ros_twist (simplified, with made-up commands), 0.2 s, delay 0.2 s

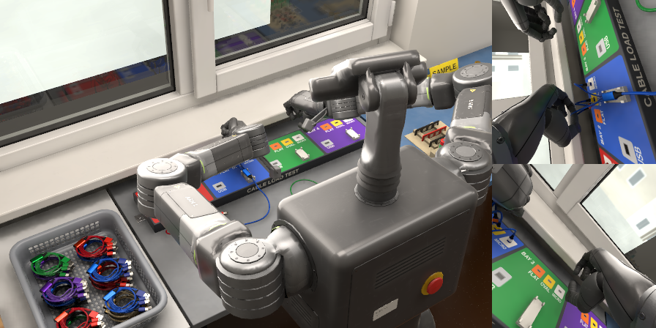R 613 -286 88, 32 -5 -95, 93 19 31, 5, tips 18 32 107, 18 62 108, 6 43 74, -10 40 66, -21 39 59. L 628 -62 81, 58 41 -70, -57 82 1, 0, tips 18 -39 107, 19 -50 108, 7 -44 69, -10 -41 61, -22 -40 55. Base. Camera -482 551 1160, 64 -39 -67, -52 -85 0

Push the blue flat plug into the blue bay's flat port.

right_twist: {linear: {x: 0.000, y: 0.000, z: 0.000}, angular: {x: 0.00, y: 0.00, z: 0.00}}
right_gripper: {position: 0.005}
right_thumb: {thumb_x: 0.000, thumb_y: 0.000, thumb_z: 0.000}
right_index: {index_x: 0.000, index_y: 0.000, index_z: 0.000}
right_middle: {middle_x: 0.000, middle_y: 0.000, middle_z: 0.000}
right_ring: {ring_x: 0.000, ring_y: 0.000, ring_z: 0.000}
right_little: {little_x: 0.000, little_y: 0.000, little_z: 0.000}
left_twist: {linear: {x: -0.003, y: 0.010, z: 0.003}, angular: {x: 0.22, y: 0.15, z: -0.01}}
left_gripper: {position: 0.000}
left_thumb: {thumb_x: 0.000, thumb_y: 0.000, thumb_z: 0.000}
left_index: {index_x: 0.000, index_y: 0.000, index_z: 0.000}
left_middle: {middle_x: 0.000, middle_y: 0.000, middle_z: 0.000}
left_ring: {ring_x: 0.000, ring_y: 0.000, ring_z: 0.000}
left_little: {little_x: 0.000, little_y: 0.000, little_z: 0.000}
cmd_vel: {linear: {x: 0.000, y: 0.000}, angular: {z: 0.00}}
